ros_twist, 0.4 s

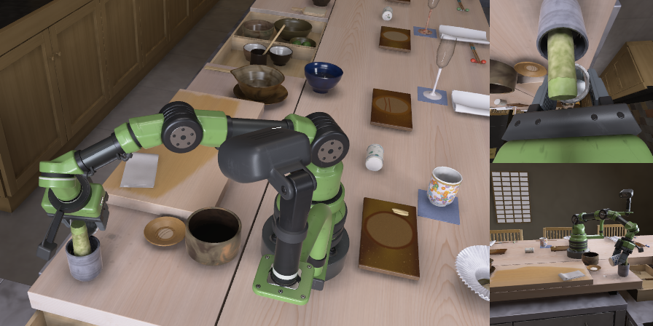R 399 146 1027, 8 -44 -90, 98 17 0, 52. Camera -33 785 1683, 17 -80 -58, -97 -25 6

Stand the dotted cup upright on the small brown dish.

twist: {linear: {x: 0.003, y: -0.028, z: -0.009}, angular: {x: 1.28, y: 0.23, z: -0.01}}
gripper: {position: 0.042}
